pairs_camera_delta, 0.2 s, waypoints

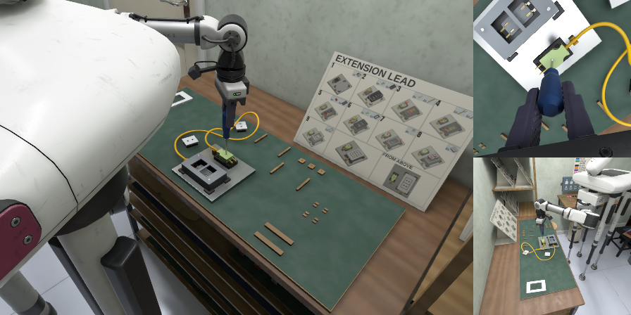R -22 -99 832, -6 76 65, -31 -63 71, 22. Base. Camera 636, 2 -76 -65

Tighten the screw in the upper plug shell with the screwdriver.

position x=-1 y=-1 z=+1 rotation rx=+1.4 ry=-23.3 rz=-20.4 grip=-9 | base forward=+0 left=+0 turn_left=+0.0
